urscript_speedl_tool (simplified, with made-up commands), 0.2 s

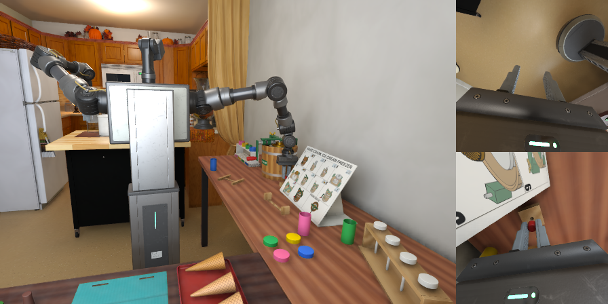R 343 454 1414, 0 100 0, -99 0 -14, 16. L -860 178 1592, 0 100 0, 72 0 -69, 48. Base. Camera 519, 1 22 98, 100 -3 0

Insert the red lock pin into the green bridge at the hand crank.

right: speedl(in_tool([-0.002, 0.001, -0.037, 0.00, 0.00, 0.00]), a=5)
right: rq_move(255)
left: speedl(in_tool([0.000, 0.000, 0.000, 0.00, 0.00, 0.00]), a=5)
left: rq_move(143)
set_base([0.000, 0.000, 0.00])
